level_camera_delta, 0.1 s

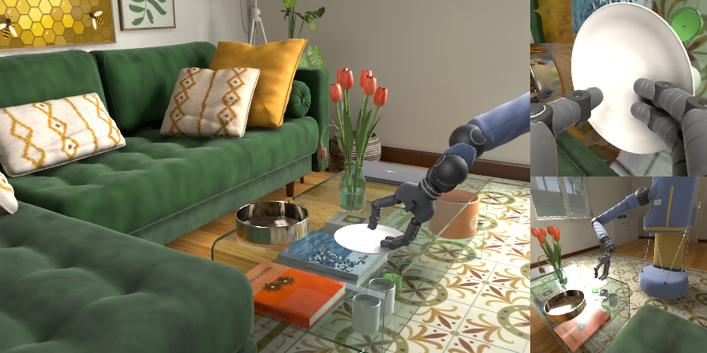R 306 583 1350, -53 77 36, 63 64 -44, 33, tips 0 -30 176, 15 26 178, -15 26 178. Camera 627, -1 30 95, 100 2 0

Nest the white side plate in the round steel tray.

R523501485500500500504i500504501m500505501
